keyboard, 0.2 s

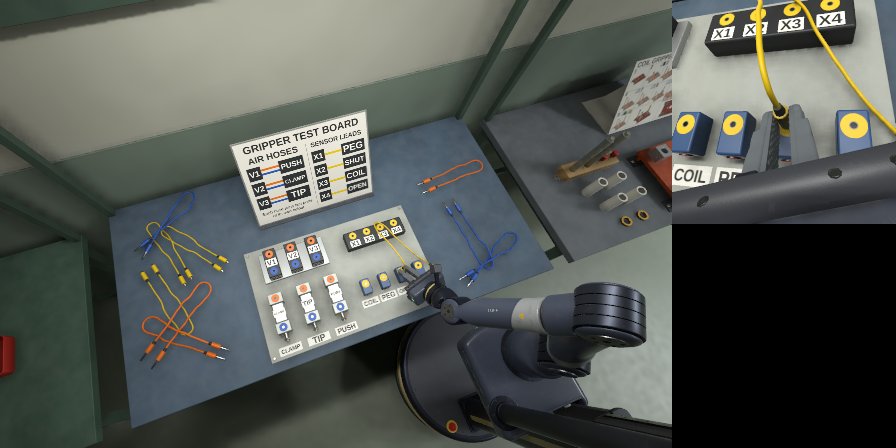R 252 1021 270, -44 63 64, 82 -1 58, 13. Base. Camera 1086, 3 92 39, 100 -3 0

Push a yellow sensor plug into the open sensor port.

> f4 x12
